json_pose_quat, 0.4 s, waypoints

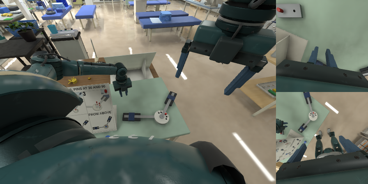R 352 4 465, 0 0 -100, 0 -100 0, 110. L 444 369 91, 0 1 -100, 79 -62 -1, 26. Base. Head 31 49. Camera 96 41 647, 56 34 -75, 52 -85 0
{"right": {"position": [0.352, 0.004, 0.465], "rotation": [0.001, -1.000, 0.000, 0.000], "gripper": 0.110}, "left": {"position": [0.444, 0.369, 0.091], "rotation": [0.005, -0.899, -0.438, 0.000], "gripper": 0.026}, "base": [0.000, 0.000, 0.000], "head": [0.548, 0.850]}

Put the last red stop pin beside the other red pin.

{"left": {"position": [0.380, 0.520, 0.088], "rotation": [0.004, -0.768, -0.640, -0.004]}, "head": [0.547, 0.848]}
